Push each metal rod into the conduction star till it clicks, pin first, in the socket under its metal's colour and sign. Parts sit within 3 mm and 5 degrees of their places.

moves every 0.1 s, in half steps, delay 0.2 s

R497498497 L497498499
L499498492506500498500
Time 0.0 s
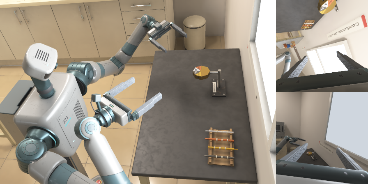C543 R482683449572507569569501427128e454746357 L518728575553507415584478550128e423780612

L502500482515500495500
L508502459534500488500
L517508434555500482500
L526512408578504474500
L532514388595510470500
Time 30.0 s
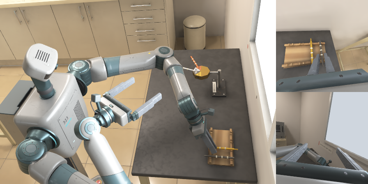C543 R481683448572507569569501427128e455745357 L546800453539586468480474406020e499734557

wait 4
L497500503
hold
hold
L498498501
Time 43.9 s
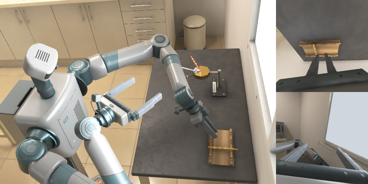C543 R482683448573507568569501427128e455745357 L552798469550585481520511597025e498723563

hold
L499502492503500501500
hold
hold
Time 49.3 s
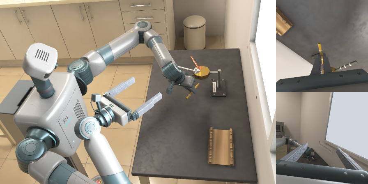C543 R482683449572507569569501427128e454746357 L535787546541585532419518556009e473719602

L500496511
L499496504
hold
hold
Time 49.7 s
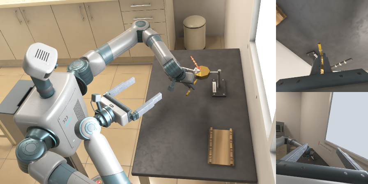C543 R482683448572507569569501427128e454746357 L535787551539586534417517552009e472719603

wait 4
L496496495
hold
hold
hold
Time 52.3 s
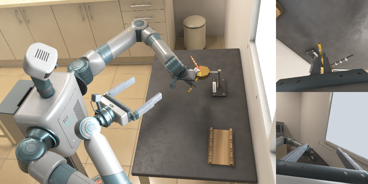C543 R482683448572507569569501427128e454746357 L538787555539585534417518552009e470719605

L512498521
L509498520
L508496516
hold
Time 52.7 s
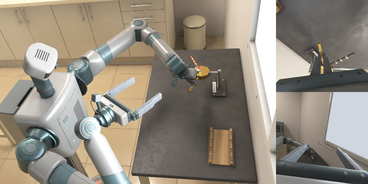C543 R481683448572507569569501427128e454746357 L539787557539586534417517552009e469719607

hold
hold
hold
L505498507
L501498502
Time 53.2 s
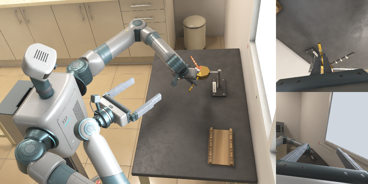C543 R481683448572507569569501427128e454746356 L539787557539586533417517552009e468719607

L497498499
L496498495
hold
hold
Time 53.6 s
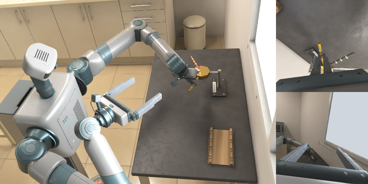C543 R482683449572507569569501427128e454746357 L539787557539586534417517552009e468719607

hold
hold
L497498497502498499516
hold
hold
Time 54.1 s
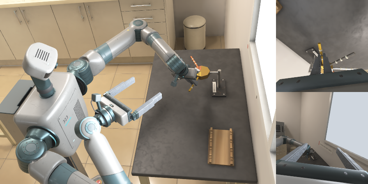C543 R482683449572507569569501427128e454746357 L539787557539586534417518552013e469720607

hold
L495494498
L492488496
L486474490
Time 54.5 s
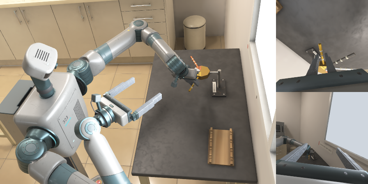C543 R482683448572507569569501427128e454746356 L539787557539585534416517552025e469720606

L479460484
L468446477497502499525
L456436473497502497500
L446430473492502495500
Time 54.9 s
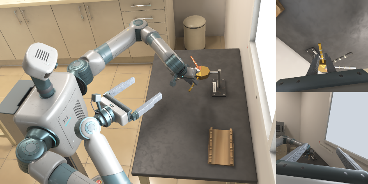C543 R482683448572507569569501427128e454746357 L537782555539585534416518552029e469718606

L434430475489504493500e472478523
L428432477487504492500e464478530
L422434479484506491500e458480530
L425438480484506491500e455482533
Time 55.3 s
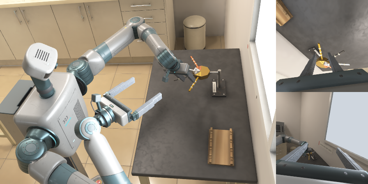C543 R482683448572507569569501427128e454746357 L528772551543586529418523553050e465715610

L431442480484504491500e460488530
L443452483487504492500
L457464486
L471478491495502498500
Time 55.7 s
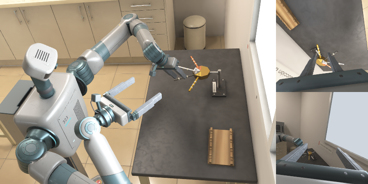C543 R482683449572507569569501427128e454746357 L517762548548585520421532552050e458712615

hold
L493494498
hold
hold
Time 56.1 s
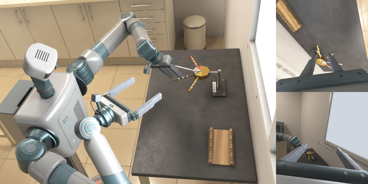C543 R482683448572507569569501427128e454746357 L514760547549585518422534552050e456712616

hold
hold
hold
hold
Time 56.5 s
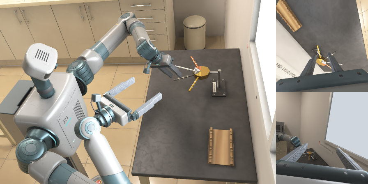C543 R482683448572507569569501427128e454746357 L514760548549585518422534552050e456712616

hold
hold
hold
hold
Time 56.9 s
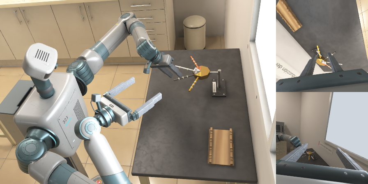C543 R482683448572507569569501427128e454746357 L514760548549585518422534552050e456712616

done
